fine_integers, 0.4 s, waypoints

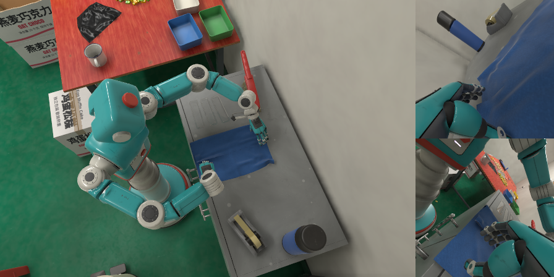R 331 62 855, 0 0 -100, -68 73 0, 36, tips 10 8 82, 14 54 83, 2 54 82, -8 54 80, -19 55 72. L 436 298 816, 17 -12 -98, -80 56 -20, 63, tips 9 7 81, 14 -70 82, 3 -70 83, -8 -70 80, -18 -68 68. Camera 523 -181 1908, -22 33 -92, 89 46 -5
33120,6171,85488,-11432,29218,-32,3594,982,814,8159,1426,5426,8266,246,5371,8232,-847,5428,8031,-1855,5519,7236,43643,29760,81637,-14045,26893,-2747,6340,948,719,8138,1407,-6970,8202,269,-7005,8284,-846,-7007,8031,-1836,-6811,6790

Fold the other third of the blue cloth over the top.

33148,6194,85480,-11432,29217,-31,3630,987,796,8158,1423,5463,8256,243,5359,8229,-860,5454,8020,-1870,5437,7260,43938,29474,83777,-14037,26891,-2774,4473,1015,-610,8181,1407,-5820,8302,269,-5855,8284,-846,-5857,8031,-1836,-5861,7190
